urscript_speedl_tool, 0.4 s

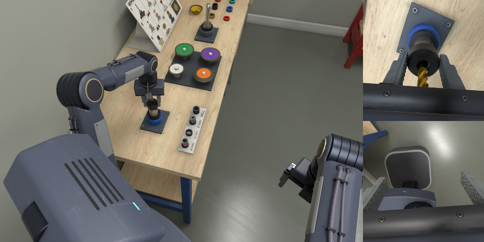R 288 703 258, 0 100 0, 71 0 -71, 110. L -143 904 736, 0 100 0, -100 0 -1, 45. Base. Camera 1030, -2 81 58, 100 3 0

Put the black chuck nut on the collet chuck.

speedl(in_tool([0.000, 0.000, 0.000, 0.00, 0.00, 0.00]), a=5) # right
rq_move(0) # right
speedl(in_tool([0.000, 0.001, 0.002, 0.00, 0.00, 0.56]), a=5) # left
rq_move(115) # left
set_base([0.000, 0.000, 0.000])
